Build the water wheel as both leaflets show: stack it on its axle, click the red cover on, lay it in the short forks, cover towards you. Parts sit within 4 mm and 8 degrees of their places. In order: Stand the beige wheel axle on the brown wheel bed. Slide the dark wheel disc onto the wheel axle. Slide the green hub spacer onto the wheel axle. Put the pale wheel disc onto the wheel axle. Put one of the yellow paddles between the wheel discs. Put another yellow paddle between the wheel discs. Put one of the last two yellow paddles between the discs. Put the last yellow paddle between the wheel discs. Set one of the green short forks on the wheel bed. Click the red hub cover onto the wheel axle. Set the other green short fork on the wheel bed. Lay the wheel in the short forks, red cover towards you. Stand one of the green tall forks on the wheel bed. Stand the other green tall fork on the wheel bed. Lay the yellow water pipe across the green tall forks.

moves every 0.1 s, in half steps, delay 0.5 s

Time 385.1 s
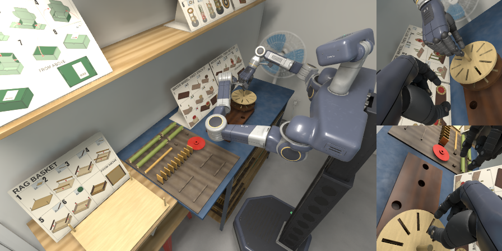C542 R589696550500600500423500436005t515532625i516561625m506544574r490540566l478539559e674662538 L561685525505597524458524412014t515470624i515425626m506457574r490460566l479461560e528658416

R416500436501492502500e419492492 L424516434491508504500t499512504i498492504m500500502r500500502l500500501e492502464
R417502438501492502500e415492485 L424516434491508504500t500507503i499492503m500500501r500500501e492500469
R417502438501492502500e413492479 L424516434490508502500t499510503i498492503m500500501e494498474
R415500438501492502500e409492472 L425516436490510502500t500505501e497496479
R418500439500492500500e410490465 L426516438491508504500e496492486
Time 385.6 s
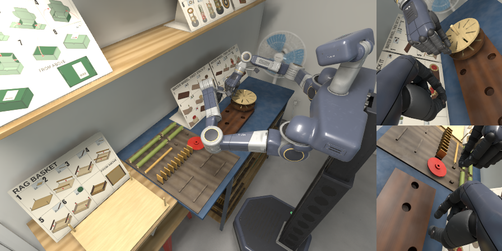C542 R565697533500600500429500430005t515532625i516561625m506544574r490540566l478539559e655662539 L539690506505599515451515414000t516456620i518446622m506457573r490460564l479461558e523662403

R423502441500494500500e415490461 L432514441493508503500e498494490
R431502449501494502500e426492460 L441512446493508503500e499492494
R452500463e444494467 L460508462495504503500
R474498477499498503500e467498478 L476504478496502502500
R490498489 L490500489496502502500
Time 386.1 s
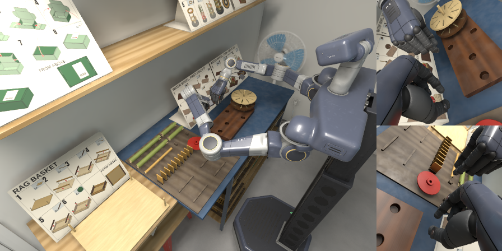C542 R541697515500600500435500424005t515532625i516561625m506544574r490540566l478539559e631659535 L518695488502600506443506418005t515467624i516439626m506457574r490460566l478461559e521662393

hold
hold
L504500500
hold
hold
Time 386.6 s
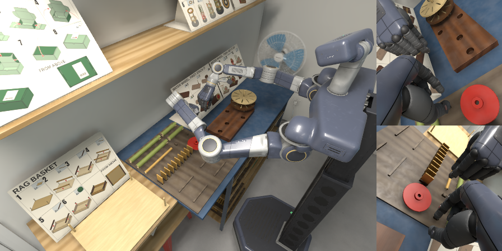C542 R524698503500600500438500421005t515532625i516561625m506544574r490540566l478539559e615657526 L503698475501600501439501421006t515468624i515439626m506457574r490460566l478461559e521660390

R504500500
R505500502 L505500502
hold
R504498500
hold
hold
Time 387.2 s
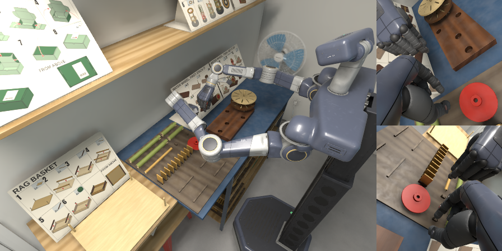C542 R524698503500600500438499421005t515532625i516561625m506544574r490540566l478539559e614657525 L503698475500600500439500421006t515468624i515439626m506457574r490460566l478461559e521660391

B500502500
B499510500
B498520500
B498531500
B498540500
B497548500
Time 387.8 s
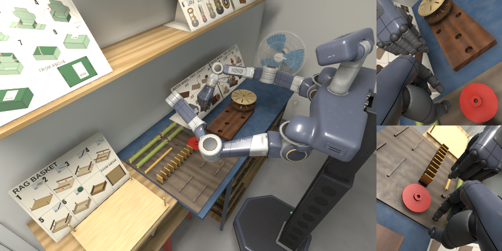C542 R525698503500600499438499421005t515532625i516561625m506544574r490540566l478539559e615657526 L503698475500600500439500421006t515468624i515439626m506457574r490460566l478461559e521660391

B496553501
B496557500
B496560500
L504498498 B495561500
B495560500
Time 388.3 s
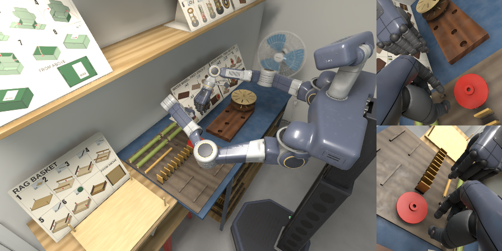C542 R518698493499600499438499421005t515532625i516561625m506544574r490540566l478539559e607657515 L496698465500600500439500421006t515468624i515439626m506457574r490460566l478461559e513660380

B496557500
B497553500
B497546500
B497538500
B498528501
